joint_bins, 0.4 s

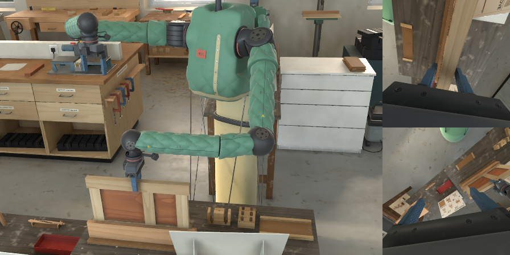R joints 97 61 -78 121 -78 104 -119, 640 -298 675, 0 0 -100, 0 100 0, 110. L joints 57 27 -67 91 61 -96 -9, 810 55 287, 0 -1 -100, 91 42 0, 44. Torso joints 924. Base. Camera 1814 1067 1231, -73 -53 -44, -57 82 -4

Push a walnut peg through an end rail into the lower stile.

128 128 128 128 128 128 128 255 131 129 131 132 132 122 130 102 128 128 128 128
